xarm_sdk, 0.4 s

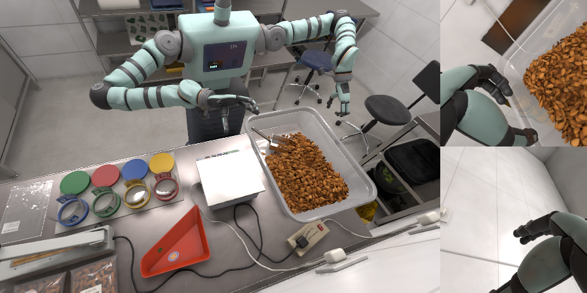R 499 -93 415, 99 13 -8, -8 88 47, 81, tips 13 -10 103, 18 89 104, 3 90 105. L 424 365 275, 0 0 -100, -100 0 0, 39, tips 13 -18 105, 20 -68 88, 4 -71 93. Base. Camera 836 -293 838, -52 23 -82, 30 95 7
right.set_servo_cartesian([499.1, -93.3, 415.2, 99.1, 61.3, 105.6])
right.set_gripper_position(850)
right.move_thumb(12.7, -10.5, 103.3)
right.move_index(17.8, 89.1, 104.2)
right.move_middle(3.4, 89.7, 105.3)
left.set_servo_cartesian([424.2, 364.8, 275.0, -179.9, -0.1, -90.0])
left.set_gripper_position(411)
left.move_thumb(12.8, -17.7, 104.7)
left.move_index(19.6, -67.5, 87.9)
left.move_middle(4.2, -71.0, 93.3)
base.move(0.0, 0.0, 0.0)

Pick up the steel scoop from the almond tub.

right.set_servo_cartesian([500.0, -232.0, 284.9, 139.8, 14.2, 97.5])
right.move_thumb(12.6, -10.3, 103.3)
right.move_index(17.8, 89.0, 104.3)
right.move_middle(3.4, 89.6, 105.3)
left.set_servo_cartesian([424.1, 364.9, 274.9, -179.9, -0.1, -90.0])
left.move_thumb(12.8, -17.1, 104.5)
left.move_index(19.0, -67.6, 88.6)
left.move_middle(4.2, -71.5, 93.8)
base.move(0.0, 0.2, 0.0)
